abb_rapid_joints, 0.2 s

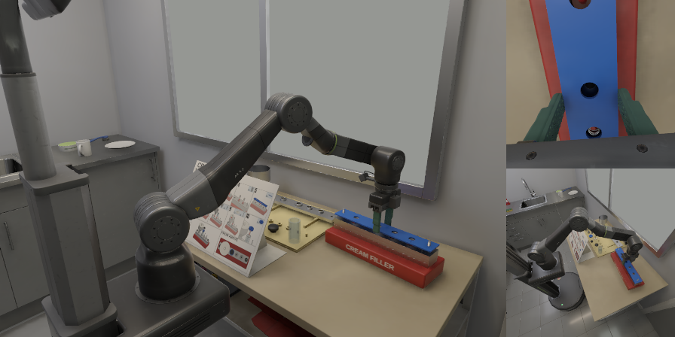R joints 17 64 46 0 70 -103, 700 -264 118, 0 -1 -100, 100 -6 0, 57. Torso joints 545. Base. Camera -298 -728 665, 65 70 -32, 73 -69 -2
MoveAbsJ [16.9,63.8,45.7,-0.4,70.4,-103.2], vmax, fine, tool0;
g_MoveTo 57.4;
Set_torso [544.7];
Set_base [0.0,0.0,0.0];

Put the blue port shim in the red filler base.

MoveAbsJ [16.9,64.2,44.9,-0.4,70.8,-102.9], vmax, fine, tool0;
g_MoveTo 47.4;
